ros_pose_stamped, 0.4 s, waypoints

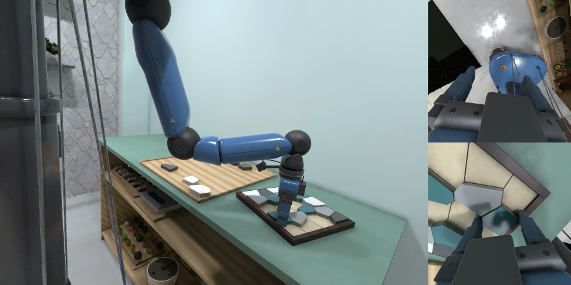R 22 -647 792, 0 1 -100, -93 37 1, 74. L 321 225 817, 0 0 -100, 0 -100 0, 94. Base. Camera -563 -367 1133, 97 -8 -23, -6 -99 11
right_pose: {position: {x: 0.0217, y: -0.6473, z: 0.7921}, orientation: {x: -0.560, y: 0.828, z: 0.004, w: 0.000}}
right_gripper: {position: 0.0739}
left_pose: {position: {x: 0.3212, y: 0.2250, z: 0.8172}, orientation: {x: -1.000, y: 0.000, z: 0.000, w: 0.000}}
left_gripper: {position: 0.0940}
base: {forward: 0.0000, left: 0.0000, turn_left: 0.000}

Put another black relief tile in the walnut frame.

right_pose: {position: {x: 0.0300, y: -0.6468, z: 0.8077}, orientation: {x: -0.553, y: 0.833, z: 0.000, w: -0.001}}
base: {forward: 0.0002, left: 0.0001, turn_left: 0.000}
